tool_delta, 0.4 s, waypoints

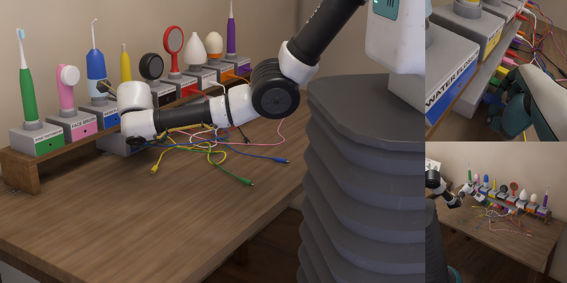R -185 506 1227, -27 93 26, 51 -9 85, 5, tips 18 31 108, 18 58 110, 7 46 62, -10 43 55, -22 42 51. Base. Camera 533, 0 38 93, 100 1 0

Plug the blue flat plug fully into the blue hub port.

R504500502500500500495t503522486i506476482m500500500r500500500l500500500 B500500500
